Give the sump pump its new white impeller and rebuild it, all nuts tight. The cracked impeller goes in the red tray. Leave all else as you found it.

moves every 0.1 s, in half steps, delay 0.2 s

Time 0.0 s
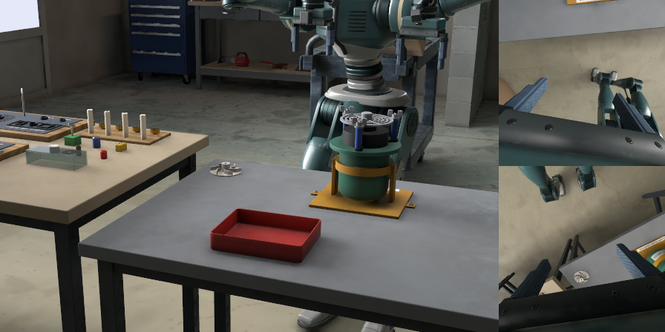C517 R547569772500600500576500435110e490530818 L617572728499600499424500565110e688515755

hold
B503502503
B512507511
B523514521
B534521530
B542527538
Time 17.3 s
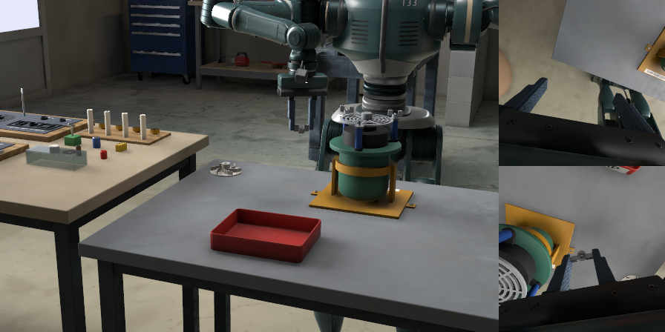C517 R528606661500600500400500491035e480536717 L672572666500600499403500525110e724515721

R469594512500510500500
R477598507500510500500
R484596504500512500500e505538495
R490588503500510500500e509532491
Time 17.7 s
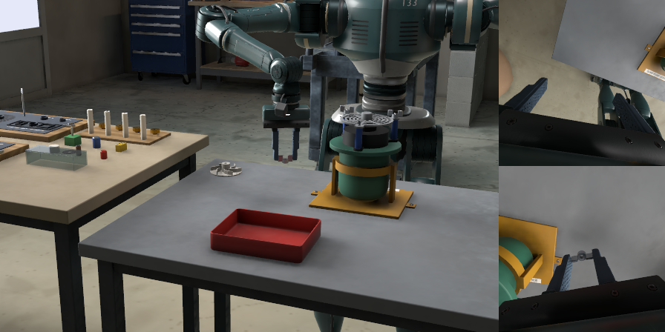C517 R522625663500600500400500499035e478546720 L672572666500600499403500525110e724515721

R494574503498508500500
R500558502
R502540500
R500526498500500500500
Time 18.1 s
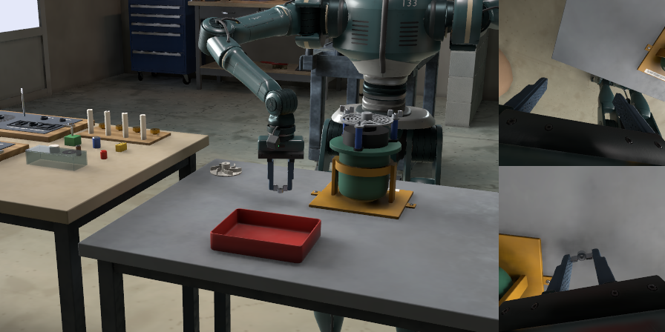C517 R520643664500600500400500505035e480553718 L672572666500600499403500525110e724516721

R500516500
R500506500
hold
hold
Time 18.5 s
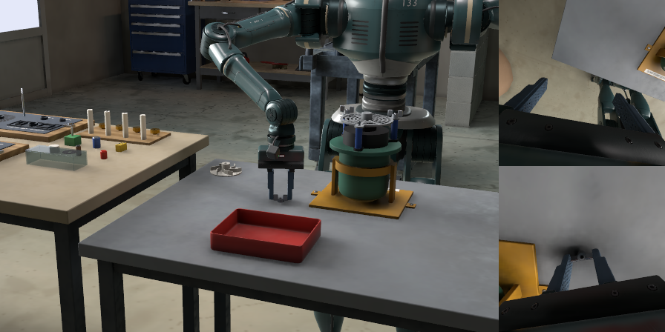C517 R520645664500600499400500505035e481555717 L673572666500600499403500525110e724515721

R500506500500500500511
hold
hold
hold
R500488500
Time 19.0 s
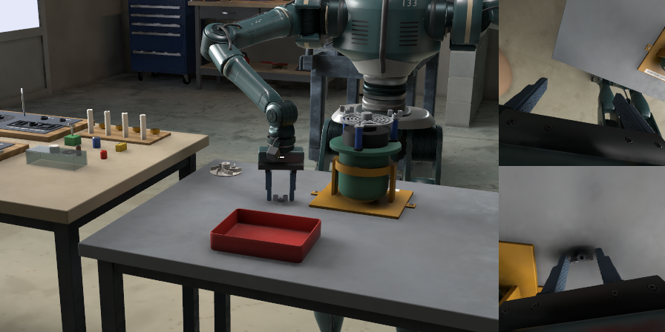C517 R520646664500600500400500505046e481555717 L672572666500600499403500525110e724516721

R500470500
R500444500500502500500
R502420500500506500500
R508404501502508500500
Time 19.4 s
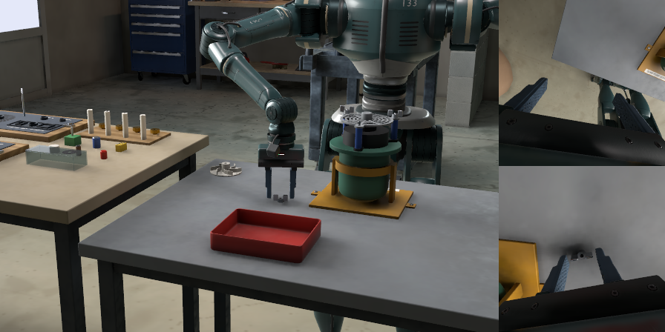C517 R520639664500600499400500505046e479552718 L672572666500600499403500525110e724516721

R514396502502508500500
R523394503500510500500e494450503
R533394504500510500500e503448496
R545400505500510500500
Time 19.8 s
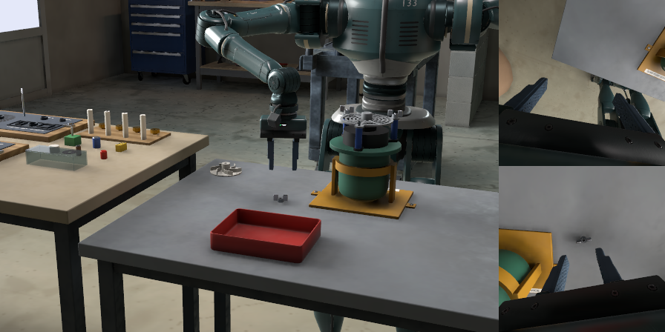C517 R523617664500600499401500512046e477542720 L672572666500600499403500525110e724515721

R555406505502510500500
R565412506502510502500
R575422507500510502500
R586434508500508500500
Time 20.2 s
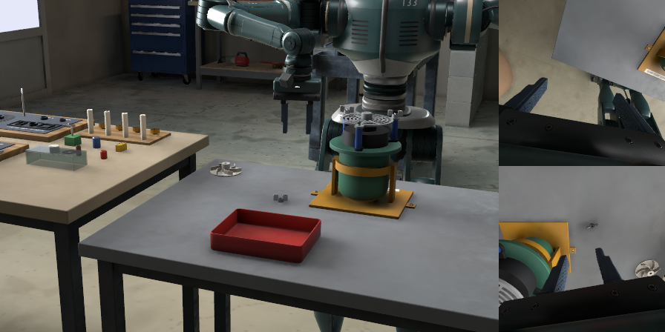C517 R535596666500600500402500520046e480533717 L672572666500600499403500525110e724515721

R594446509500508500500
R600458508500510500500e557464451
R604468510500510500500
R608478509500510498500
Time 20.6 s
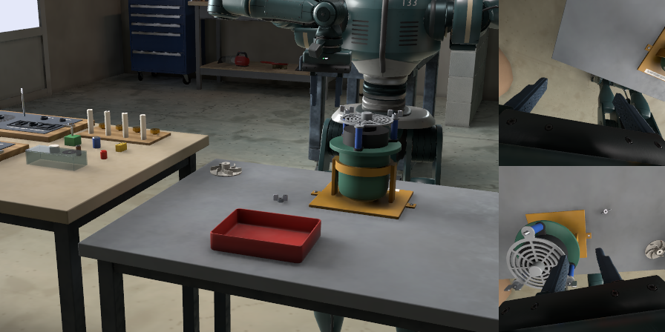C517 R556583668500600500404500526046e491525707 L672572666500600499403500525110e724515721

R610490509500510498500
R608502509500510500500
R606512511500508500500
R590520509500508498500
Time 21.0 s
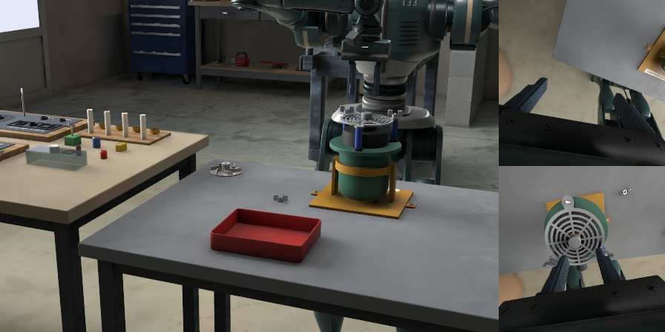C517 R577580671500600500406500533046e509521696 L672572666500600499403500525110e724515721

R563526506500506498500
R535524504500504498500
R514512500
hold
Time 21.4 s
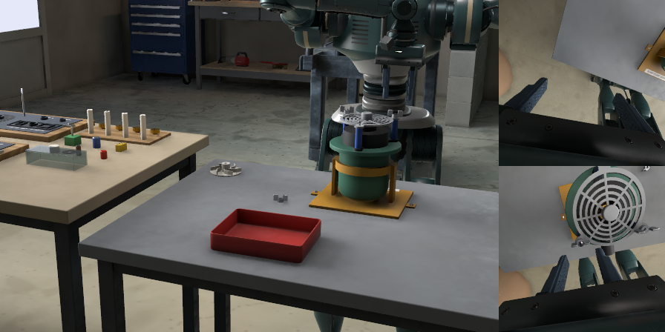C517 R594585673500600500408500538046e522523691 L673572666500600499403500525110e724515721

R500500500500500500500
R498500500
hold
hold
R498500498
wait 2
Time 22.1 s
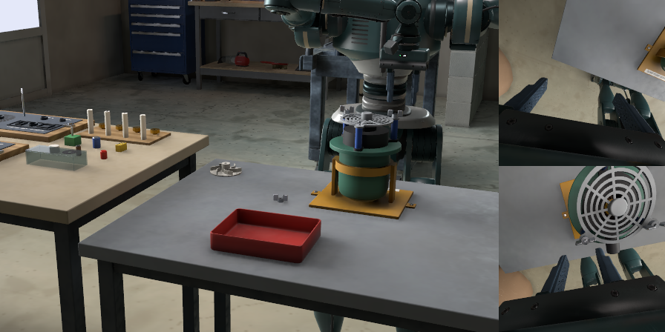C517 R595586673500600500408500538046e522523691 L672572666500600499403500525110e724515721

hold
R502514502
R502526502
R502526502
R500518496
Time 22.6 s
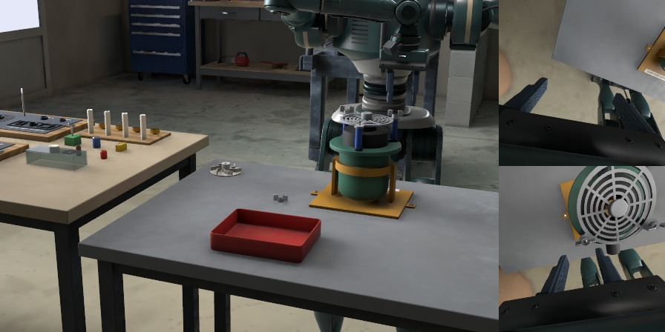C517 R595588673500600500408500539046e522524691 L672572666500600499403500525110e724515721

R491510479500498500500
R485504461500496500500
R490500451498494500500
R504500453498492500500
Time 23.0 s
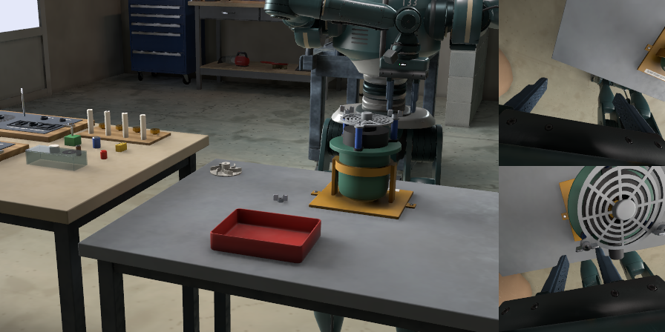C517 R594591672500600501407500537046e522526690 L673572666500600499403500525110e724515721

R523500473500492500500
R533500490500494500500
R535500508500494500500
R533500524500494500500
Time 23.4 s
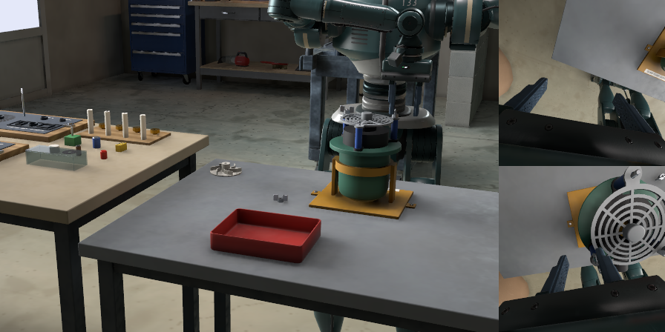C517 R596591663500600500406500533046e527528689 L672572666500600499403500525110e724515721

R523498538500494498500
R510498545500494498500
R491500541500494500500
R477500527500494500500
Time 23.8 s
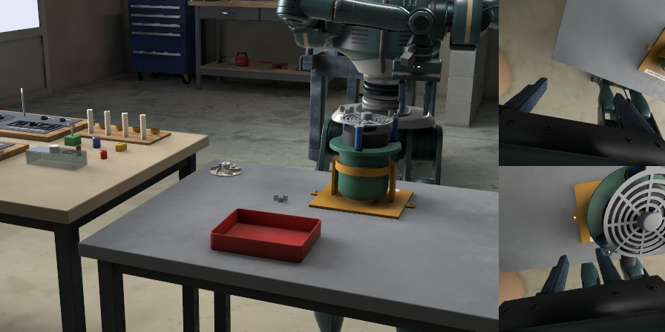C517 R601591670500600500404500528046e529527688 L672572666500600499403500525110e724515721

R469500510500494500500
R465500496502494500500
R469500478502494500500
R480500464500494502500
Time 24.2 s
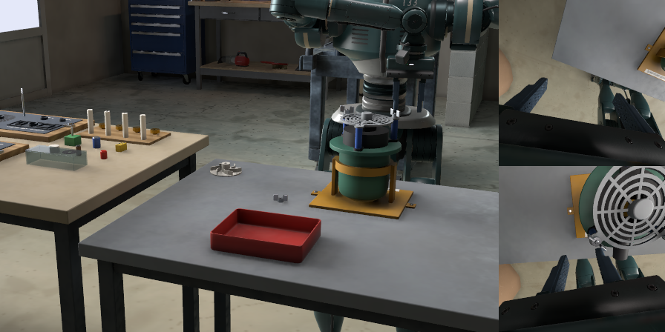C517 R596591673501600500403501523045e523527690 L673572666500600499403500525110e724515721

R495500458498494502500
R514500464500492500500
R528500479500492500500
R534500494500494500500
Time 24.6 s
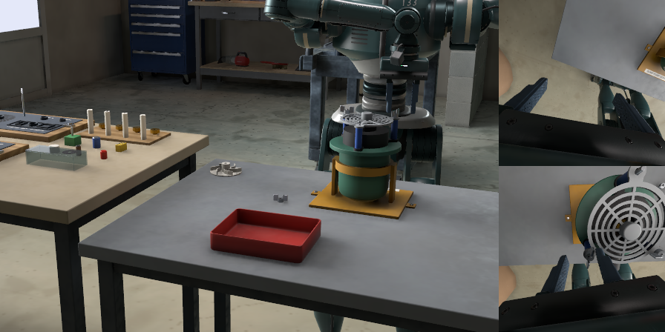C517 R595591665500600500402500518046e524528689 L672572666500600499403500525110e724515721

R536500512500494498500
R530500529500494498500
R515500540498494500500
R502498546500494500500
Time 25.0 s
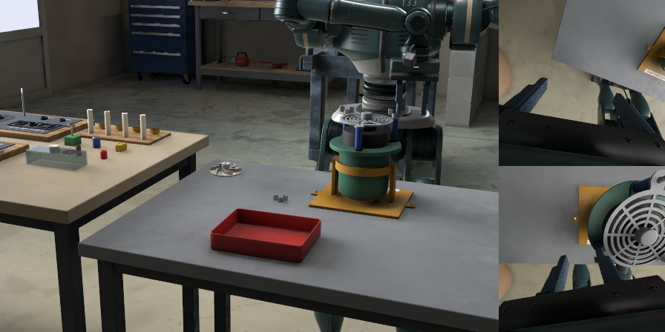C517 R600591666500600500401500513046e529528688 L672572666500600499403500525110e724515721

R484498538502494500500
R473500523500494500500e467488510
R466502504500494500500
R465502490502494500500
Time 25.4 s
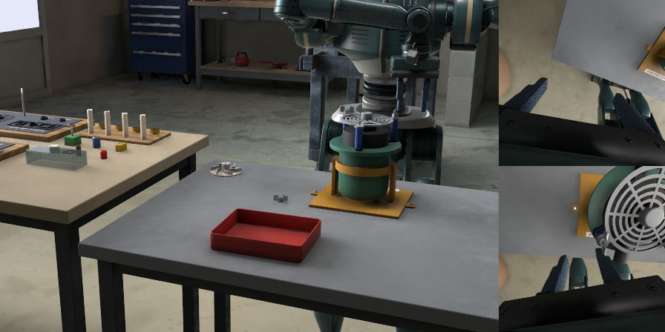C517 R599591674500600500400500508045e525526689 L673572666500600499403500525110e724515721

R473500473502494500500
R487500461500494502500
R505500459500494502500
R520500467500494500500
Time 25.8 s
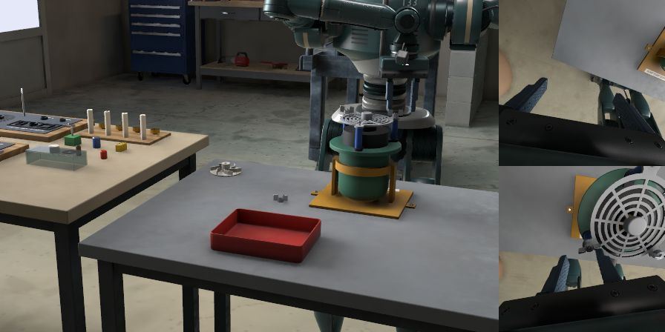C517 R594591670500600500400500503046e522527690 L672572666500600499403500525110e724515721

R530500484500494500500
R534500500498494500500
R532500518498492498500
R524500533500492498500
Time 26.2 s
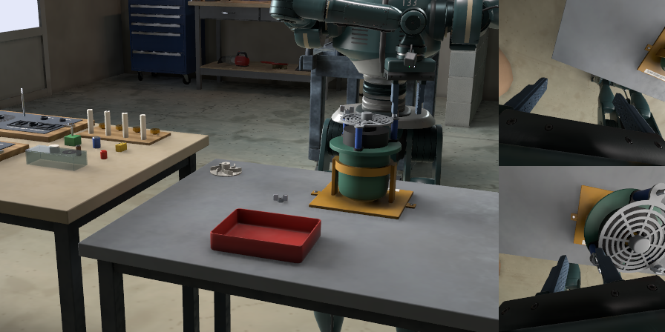C517 R598591666499600501400499499046e528528689 L672572666500600499403500525110e724515721

R509500541500494500500
R493498545500494500500
R478498535502494500500
R468500518502494500500
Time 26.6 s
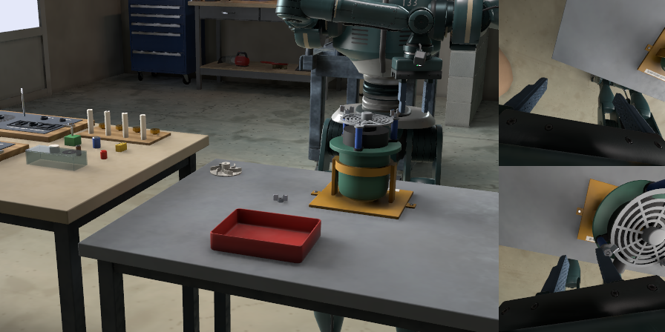C517 R601591673500600499400500493046e528527689 L673572666500600499403500525110e724515721

R466500498500494500500
R466502488500494500500
R466500488
R471500493
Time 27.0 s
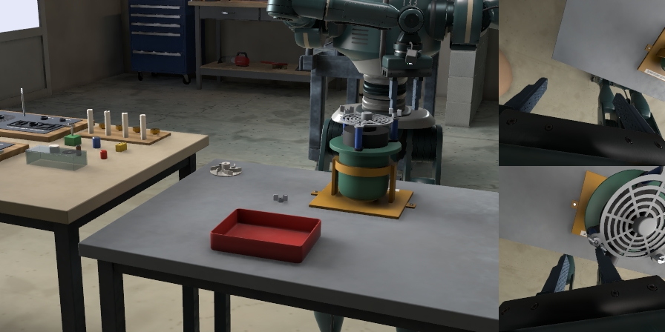C517 R594591675501600500401500488046e521527690 L673572666500600499403500525110e724515721

R484504486
R497506476
R502506482
hold
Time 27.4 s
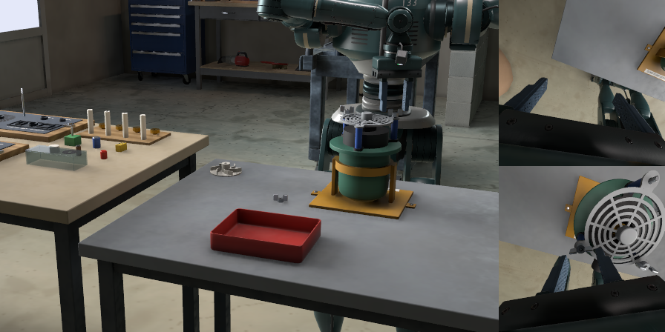C517 R590591671501600500401500487046e518528691 L672572666500600499403500525110e724515721

hold
hold
hold
hold
R502500502
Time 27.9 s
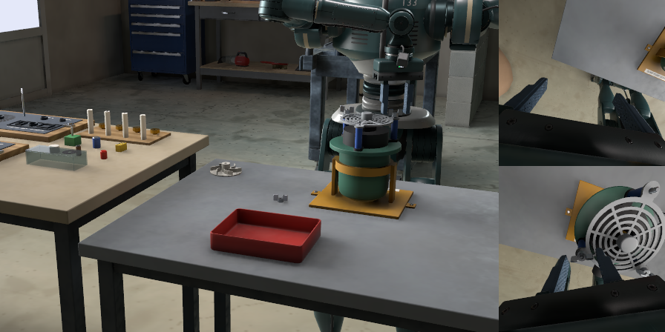C517 R591592670500600500401500487046e519528691 L672572666500600499403500525110e724515721

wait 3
R500500500500500500460
R500500500500500500460
R500500500500500500460
R502500500500500500464
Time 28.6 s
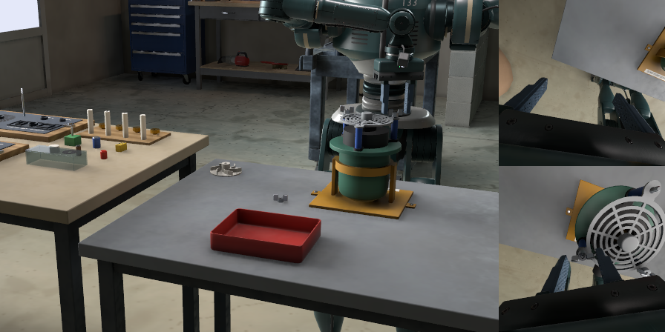C517 R591592671500600500401500487039e519528691 L672572666500600499403500525110e724515721

hold
hold
R502498500500492500500
R502498500500478500500
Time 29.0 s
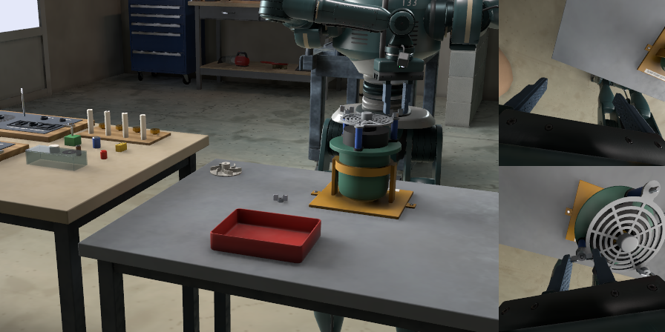C517 R591592671500600500401500487035e519528691 L672572666500600499403500525110e724515721

R502488500500474500500
R502472500
R485462494
R456458485
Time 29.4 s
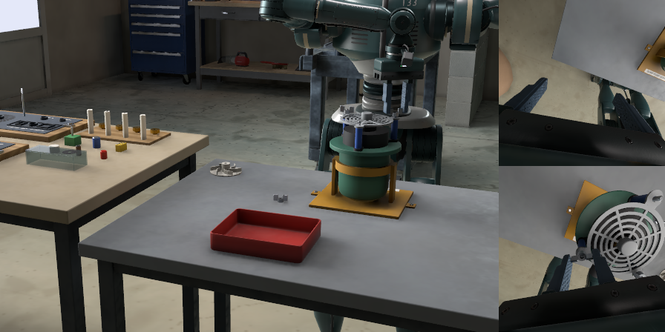C517 R591590671499600500403499474035e519527691 L672572666500600499403500525110e724515721

R429464476
R410476471502498500500
R404488469
R401500468
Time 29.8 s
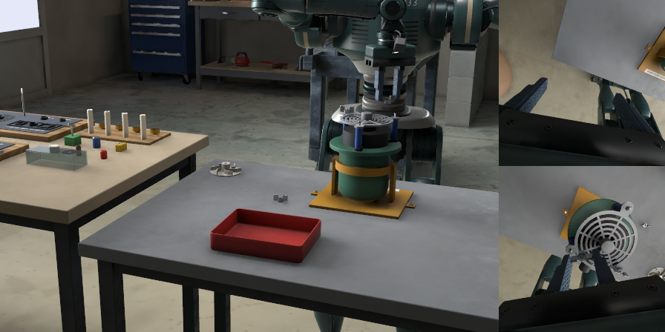C517 R580582666500600500404500474035e508524696 L672572666500600499403500525110e724515721

R401512468
R403522467
R408534469500498500500
R412544470
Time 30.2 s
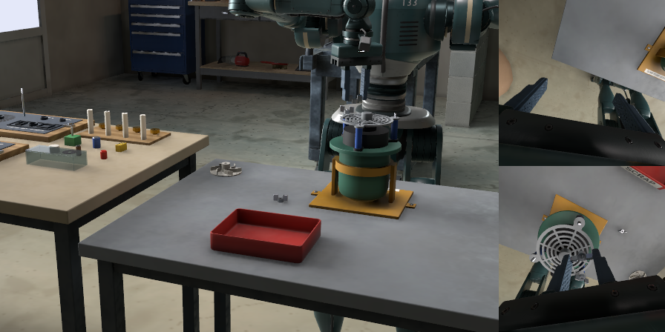C517 R558583659500600501404500473035e495528703 L672572666500600499403500525110e724515721

R418558472
R424568475
R435576478
R445584482498498500500e489536507
